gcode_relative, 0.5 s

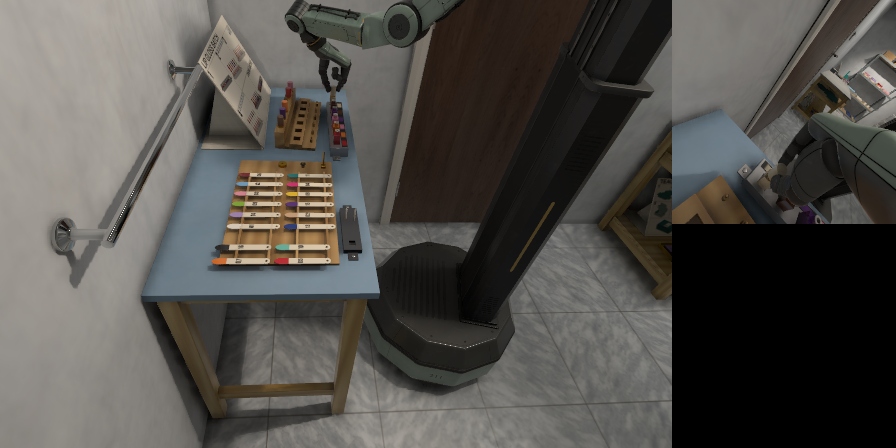R 534 -303 860, 0 0 -100, -90 -44 0, 5, tips 21 39 148, 21 73 150, 8 54 76, -14 52 67. Base. Camera 328 937 1415, 9 -71 -69, -98 -18 6

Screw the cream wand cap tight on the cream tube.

G91 G1 X0.0 Y-0.1 Z-0.4 A-0.2 B0.0 C7.0 S6.7
M100 (thumb) -1.9 -13.9 3.7
M100 (index) -1.5 12.7 3.8
